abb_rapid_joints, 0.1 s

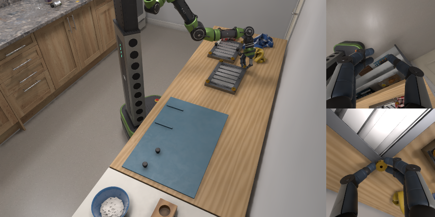R joints 18 27 64 -38 -81 -103, 601 -459 907, 0 2 -100, 4 100 2, 17, tips 0 -18 145, 12 16 146, -12 16 146. L joints 34 15 97 23 -79 146, 541 476 997, 0 -1 -100, 100 -4 0, 30, tips 0 24 145, 12 -23 146, -12 -23 147. Torso joints 737. Base. Camera -544 -1564 1904, 30 66 -69, 91 -41 0
T_ROB_R: MoveAbsJ [18.3,27.0,64.3,-37.6,-80.7,-103.4], vmax, fine, tool0;
T_ROB_R: g_MoveTo 16.9;
T_ROB_R: Set_thumb [0.0,-18.1,145.0];
T_ROB_R: Set_index [11.5,15.6,145.6];
T_ROB_R: Set_middle [-11.5,16.3,145.8];
T_ROB_L: MoveAbsJ [33.7,15.1,97.2,23.0,-78.9,146.5], vmax, fine, tool0;
T_ROB_L: g_MoveTo 29.7;
T_ROB_L: Set_thumb [0.0,24.0,145.4];
T_ROB_L: Set_index [11.5,-22.7,146.5];
T_ROB_L: Set_middle [-11.5,-23.0,146.6];
Set_torso [737.1];
Set_base [0.0,0.0,0.0];

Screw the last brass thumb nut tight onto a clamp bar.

T_ROB_R: MoveAbsJ [18.4,37.3,47.1,-36.1,-100.5,-67.4], vmax, fine, tool0;
T_ROB_R: g_MoveTo 2.0;
T_ROB_R: Set_thumb [0.0,-9.6,142.6];
T_ROB_R: Set_index [11.5,9.8,143.7];
T_ROB_R: Set_middle [-11.5,9.1,143.0];
T_ROB_L: g_MoveTo 29.8;
T_ROB_L: Set_thumb [0.0,23.4,145.4];
T_ROB_L: Set_index [11.5,-22.3,146.4];
T_ROB_L: Set_middle [-11.5,-23.1,146.5];
Set_base [-0.2,0.0,0.0];
